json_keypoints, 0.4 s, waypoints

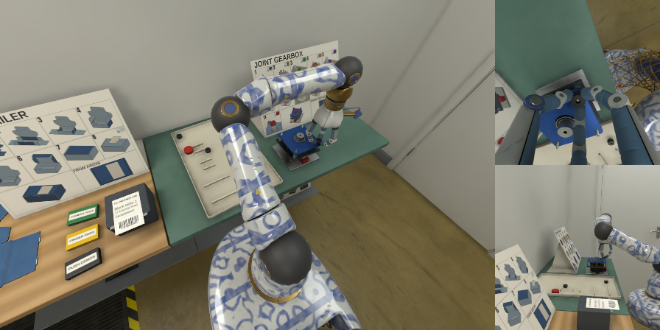R 339 -340 99, 0 -1 -100, -56 83 -1, 18, tips 0 -17 146, 16 5 145, -12 12 146. Base. Camera 7 118 613, 54 -27 -80, -45 -89 0
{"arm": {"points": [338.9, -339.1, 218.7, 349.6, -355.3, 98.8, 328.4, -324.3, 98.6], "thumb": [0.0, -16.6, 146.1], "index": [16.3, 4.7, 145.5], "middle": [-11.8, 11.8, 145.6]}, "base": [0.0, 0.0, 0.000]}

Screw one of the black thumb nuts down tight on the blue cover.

{"arm": {"points": [338.1, -339.2, 219.4, 342.6, -350.2, 99.5, 333.4, -329.6, 99.4], "thumb": [0.0, -0.9, 138.2], "index": [-5.6, 3.2, 135.1], "middle": [0.8, -7.1, 134.2]}, "base": [-0.1, 0.0, 0.000]}
